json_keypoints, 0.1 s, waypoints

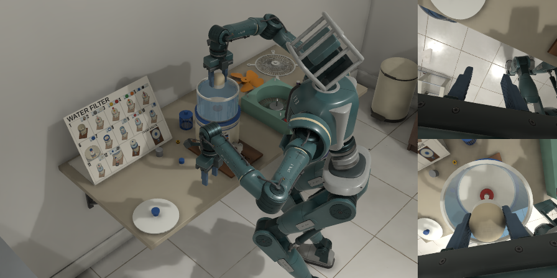R 447 7 1065, 0 0 -100, -57 -82 0, 51. L 339 397 926, 1 -1 -100, -26 -97 0, 50. Base. Camera -133 1730 2297, 26 -72 -64, -94 -34 0
{"right": {"points": [447.4, 7.1, 1184.5, 467.3, 36.4, 1064.5, 426.6, -22.0, 1064.6]}, "left": {"points": [338.4, 398.1, 1045.7, 330.3, 363.7, 925.9, 348.5, 431.1, 925.6]}, "base": [0.0, 0.0, 0.000]}

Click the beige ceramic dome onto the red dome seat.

{"right": {"points": [446.9, 8.7, 1166.8, 463.1, 32.3, 1046.8, 429.8, -14.7, 1046.9]}, "left": {"points": [338.5, 398.2, 1045.5, 330.4, 363.7, 925.6, 348.5, 431.1, 925.3]}, "base": [0.0, 0.2, 0.000]}
